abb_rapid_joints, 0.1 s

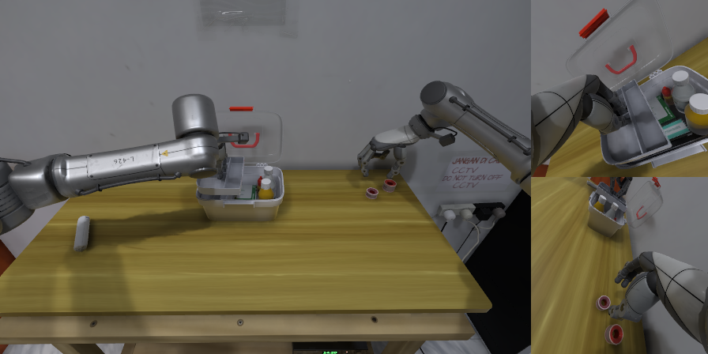R joints 68 48 -46 65 102 -77 -49, 770 -261 837, 0 0 -100, 26 97 0, 48, tips 13 19 134, 26 82 135, 7 83 135, -11 44 71. L joints 67 53 -61 116 45 -89 81, 687 176 872, 3 1 -100, -99 -16 -3, 0, tips 17 -42 134, 26 -55 135, 7 -58 135, -12 -47 60. Torso joints 562. Base. Head 5 37. Camera 143 7 1275, 80 7 -60, 9 -100 0
T_ROB_R: MoveAbsJ [68.2,47.6,-45.7,64.6,101.7,-77.4,-49.5], vmax, fine, tool0;
T_ROB_R: g_MoveTo 47.7;
T_ROB_R: Set_thumb [13.4,19.0,134.2];
T_ROB_R: Set_index [25.6,82.5,135.4];
T_ROB_R: Set_middle [6.6,83.2,135.3];
T_ROB_R: Set_ring [-10.7,43.7,71.3];
T_ROB_L: MoveAbsJ [66.7,53.2,-61.0,115.5,44.8,-89.3,81.5], vmax, fine, tool0;
T_ROB_L: g_MoveTo 0.0;
T_ROB_L: Set_thumb [17.2,-42.0,133.9];
T_ROB_L: Set_index [26.0,-55.5,135.0];
T_ROB_L: Set_middle [6.6,-57.6,134.7];
T_ROB_L: Set_ring [-11.6,-47.1,60.2];
Set_torso [561.6];
Set_base [0.0,0.0,0.0];
Set_head [5.0,36.7];

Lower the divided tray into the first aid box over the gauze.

T_ROB_R: g_MoveTo 47.8;
T_ROB_R: Set_thumb [13.7,19.0,134.1];
T_ROB_R: Set_middle [6.6,83.3,135.3];
T_ROB_R: Set_ring [-10.6,43.7,71.4];
T_ROB_L: MoveAbsJ [66.2,53.2,-61.2,115.7,44.2,-89.0,81.6], vmax, fine, tool0;
T_ROB_L: Set_thumb [14.3,-54.5,129.7];
T_ROB_L: Set_index [23.1,-48.8,131.9];
T_ROB_L: Set_middle [6.3,-53.0,132.3];
T_ROB_L: Set_ring [-11.1,-46.5,60.3];
Set_base [-0.1,0.0,0.0];
Set_head [4.9,36.7];
